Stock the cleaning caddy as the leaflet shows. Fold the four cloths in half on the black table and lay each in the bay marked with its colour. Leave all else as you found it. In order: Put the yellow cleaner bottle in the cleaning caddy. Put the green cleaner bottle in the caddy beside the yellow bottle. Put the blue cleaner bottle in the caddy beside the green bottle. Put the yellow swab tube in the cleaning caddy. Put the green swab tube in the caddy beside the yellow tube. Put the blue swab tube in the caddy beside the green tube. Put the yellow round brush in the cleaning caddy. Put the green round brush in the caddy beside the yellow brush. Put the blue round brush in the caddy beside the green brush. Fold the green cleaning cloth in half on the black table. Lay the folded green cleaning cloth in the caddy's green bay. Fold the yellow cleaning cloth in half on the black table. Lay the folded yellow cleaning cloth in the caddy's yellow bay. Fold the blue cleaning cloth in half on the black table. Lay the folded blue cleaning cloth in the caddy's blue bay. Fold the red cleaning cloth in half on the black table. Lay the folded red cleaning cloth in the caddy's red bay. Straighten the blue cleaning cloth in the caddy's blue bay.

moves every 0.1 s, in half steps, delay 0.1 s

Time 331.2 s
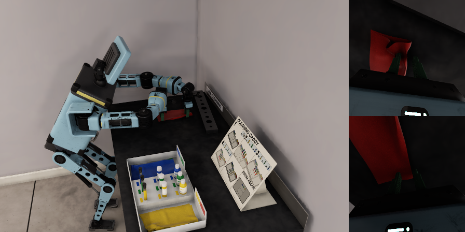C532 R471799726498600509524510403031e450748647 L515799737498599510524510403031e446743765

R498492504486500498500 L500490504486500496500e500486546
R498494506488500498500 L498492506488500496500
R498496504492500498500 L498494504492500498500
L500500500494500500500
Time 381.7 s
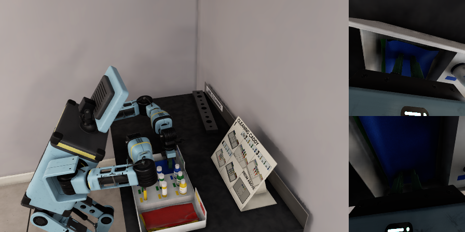C532 R442801590500600500525500403020e463735517 L486800601500600500525500403020e451740670

R498500502
hold
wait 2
R500500502 L500500502
R498500504 L498500504
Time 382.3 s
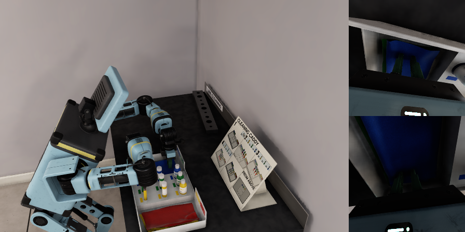C532 R442801591500600500525500403020e463735517 L485800602500600500525500403020e451739671

R498500508 L498500508
R498500508 L498502510
R498500508 L496502510
R498500508 L496500508
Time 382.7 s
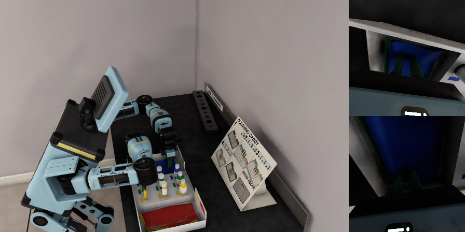C532 R442801592500600500525500403020e463735519 L485800603500600500525500403020e450740672

R496500510 L496500508
R496500510 L496500508
R496500510 L496500508
R498500508 L498500508
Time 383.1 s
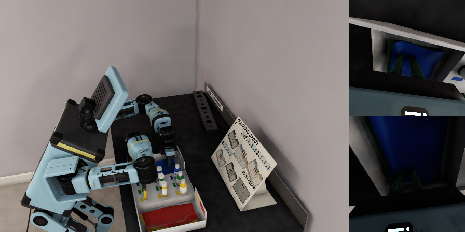C532 R441801594500600500525500403020e463735521 L484800605500600500525500403020e449740674

R498500506 L498500508
R498500506 L498500506
hold
hold
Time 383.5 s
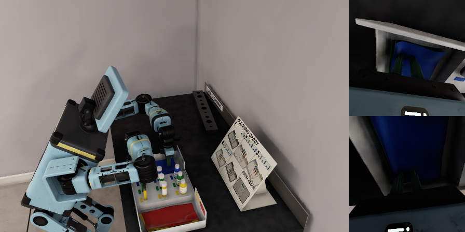C532 R440801596501600500525500403020e463735523 L484800607500600500525500403020e449740676

hold
R500500500500502502500 L500500502500498500500
R498500502
R498500504 L498502502
R496500504 L498500502500500498500
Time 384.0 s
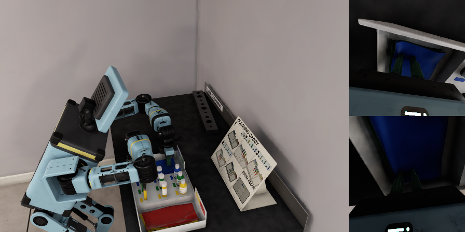C532 R440801596500600500525500403020e463736523 L484800607500600500526500403020e449740676

hold
R498496502 L500496502
R500492502 L500492500
R500486500 L498486500
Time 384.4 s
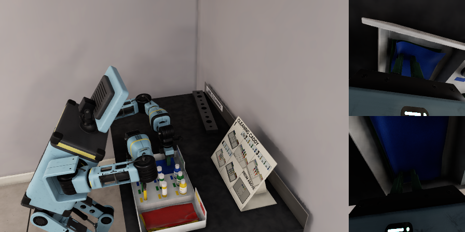C532 R440800596500600500525500403020e463735524 L483800607501600500526500403020e448739677

R500484500 L498484500
R500482500 L500484500
R500486500 L500486500
R500490500 L500490500
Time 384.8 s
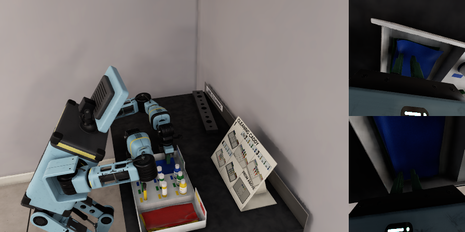C532 R440797597500600500525500403020e462734524 L483797607500600500526500403020e448738677

L500494500
hold
hold
hold
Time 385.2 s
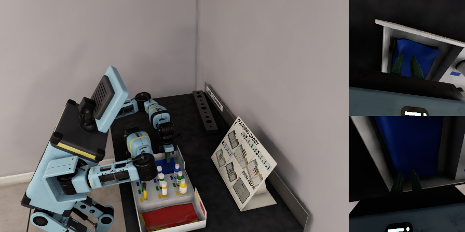C532 R440796597500600500525500403020e462733524 L483795607501600500526500403020e448737677

hold
hold
L500502498
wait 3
R500490498 L500490500
R500478498 L500478498
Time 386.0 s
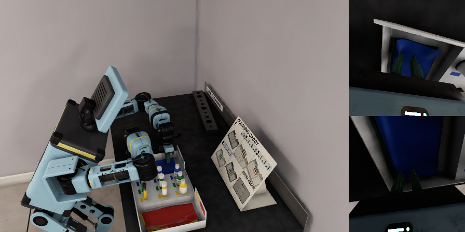C532 R440796597500600500525500403020e462733524 L483796607500600500526500403020e448737677

R502464496500498500500e496472490 L500462498
R502452494500498500503 L500452498500500502503
R502446494 L500446496
R502444494500500500521 L502442496500500500522e498466490
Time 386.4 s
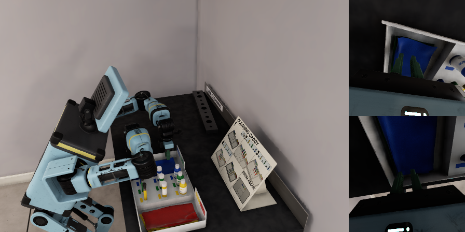C532 R440788596500600500525500403023e461728522 L483788607500600500526500403022e448734676

R504438492 L502436494e496462490
R504432492500500500535 L500432494500502500535e498466486
R504428492 L500428492e498468484
R506424494500500500540 L502424492500500500540e496462482
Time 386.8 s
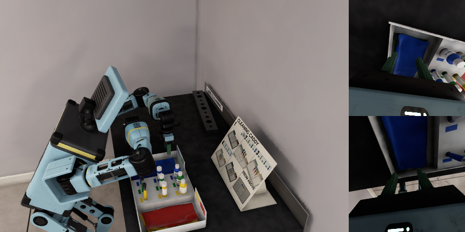C532 R441775594500600500525500403058e460721520 L483774606500600500525500403058e447727674

R504426494 L502426494e494460482
R504430494500498500524 L502428494500500500524
R504444496 L502444494
R504464496 L502464496
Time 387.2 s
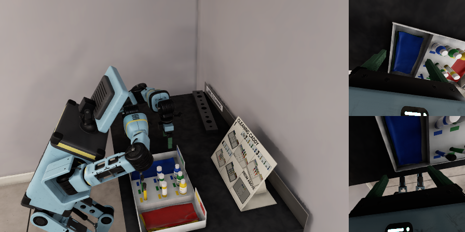C532 R442758593500600501526501403110e457714518 L484758604500600500525500403110e446718670

R502482498 L502482498
hold
hold
hold
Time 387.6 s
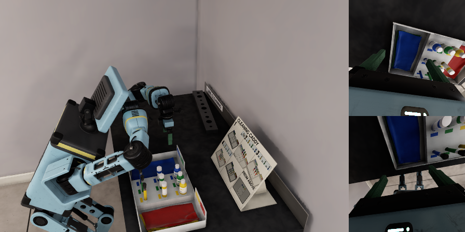C532 R442753592500600500526500403110e456712518 L484753603500600500525500403110e446716668

B497499500
B490498500
B479496500
B468493500
B458491499
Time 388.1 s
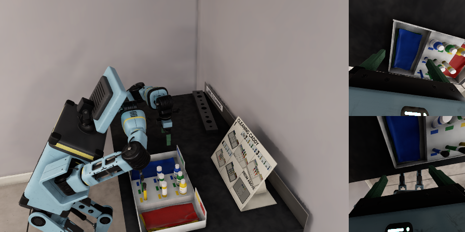C532 R439754591500600500526500403110e452712517 L481753602500600500525500403110e441716667

L494498498 B449490499
B443489499
B439488500
B437488500
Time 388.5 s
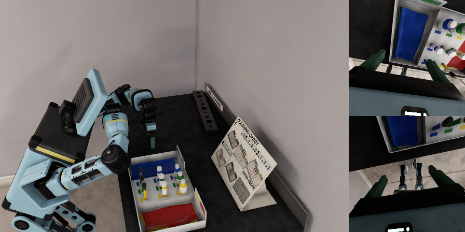C532 R417753585500600500526500403110e431712511 L459753596500600500525500403110e421716662

B437488499
B439488499
B442488500
B448489500
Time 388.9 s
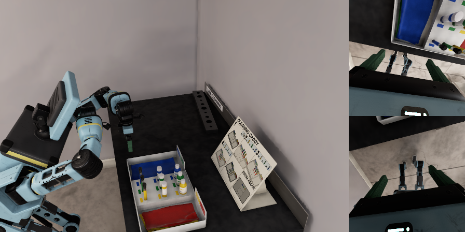C532 R389753578500600500526500403110e403712504 L431753589500600500525500403110e393716654

B455491499
B464493499
B474495500
B485497500
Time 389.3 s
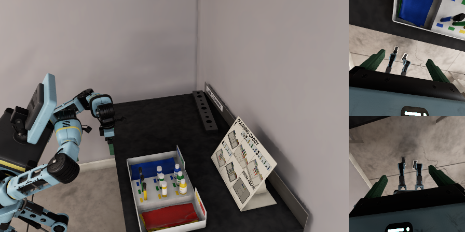C532 R369753572500600500525500403110e383712498 L411753583500600500525500403110e373716649

hold
hold
hold
hold
